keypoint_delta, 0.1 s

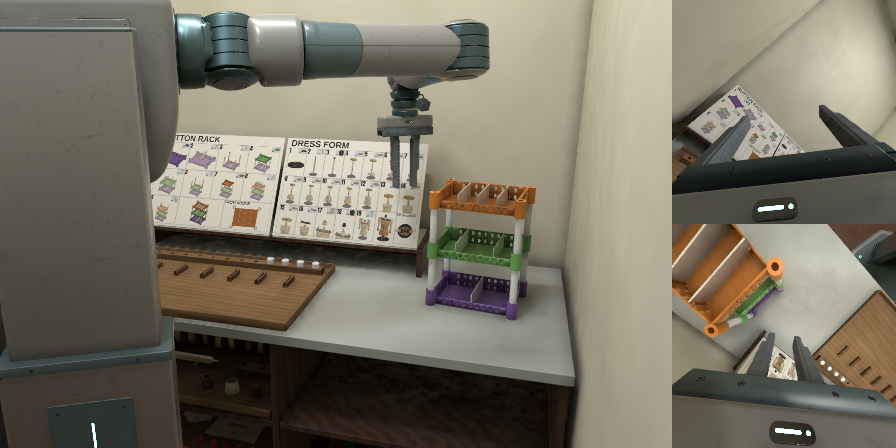R 171 341 1511, 2 100 -5, -96 0 -27, 34. L -585 277 1451, 37 -37 85, 38 -78 -50, 128. Base. Camera 624, 0 28 96, 100 0 0

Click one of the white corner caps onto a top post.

R444540524499500510511500483 L500500500 B500500500
